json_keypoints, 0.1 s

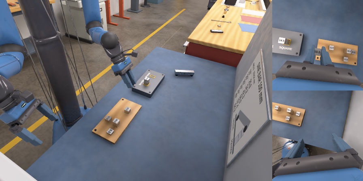R 504 -322 150, 43 27 -86, 59 -80 5, 94. L 525 86 124, 51 11 -85, 22 -98 1, 23. Base. Camera 937 -380 614, -48 59 -65, 75 66 4
{"right": {"points": [451.9, -353.6, 253.4, 470.3, -275.8, 147.2, 537.8, -367.5, 153.0]}, "left": {"points": [464.0, 73.3, 226.7, 529.9, 65.3, 124.5, 520.6, 107.2, 124.2]}, "base": [0.0, 0.0, 0.000]}

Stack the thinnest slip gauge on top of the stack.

{"right": {"points": [451.8, -354.1, 253.2, 470.3, -276.3, 147.1, 537.7, -368.1, 152.9]}, "left": {"points": [459.8, 124.5, 232.3, 523.4, 128.3, 130.1, 518.9, 148.0, 130.0]}, "base": [0.1, -0.1, 0.000]}
